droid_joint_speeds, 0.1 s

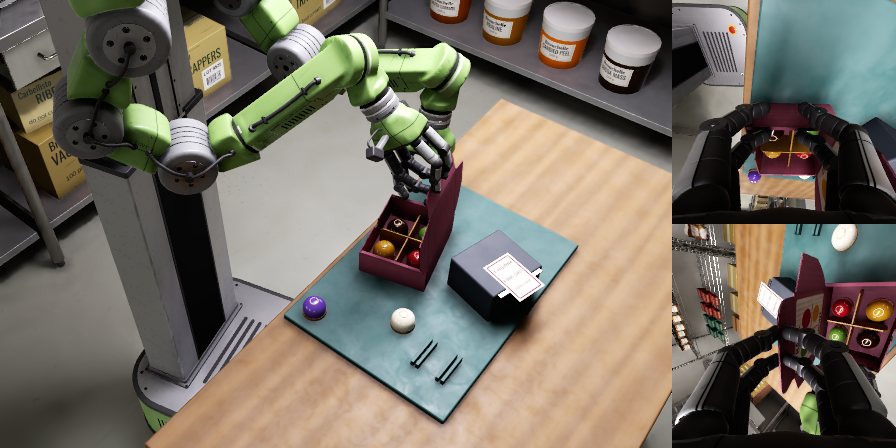R joints -37 -31 69 87 121 112 -7, 489 -8 1089, 63 0 -77, -77 0 -63, 0, tips 19 -9 147, 18 6 146, -18 6 146, -18 -9 146. L joints -4 -21 51 79 68 -137 -119, 436 104 936, 0 -27 -96, 100 0 0, 30, tips 19 23 147, 18 -23 146, -18 -23 146, -18 22 146. Torso joints 810. Base. Camera 720 -908 1972, -28 62 -73, 91 41 0

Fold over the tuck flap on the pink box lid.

[-0.66, -0.33, -1.14, 0.59, -0.79, -1.70, 1.99, 1.00, 0.000, 0.000, 0.000, 0.000, 0.010, 0.008, 0.000, 0.000, 0.000, 0.000, 0.009, 0.000, 0.00, 0.02, -0.01, -0.02, 0.00, 0.01, -0.01, 0.76, 0.000, 0.000, 0.000, 0.000, 0.000, 0.000, 0.000, 0.000, 0.000, 0.000, 0.000, 0.000, 0.001, 0.000, 0.000, 0.00]
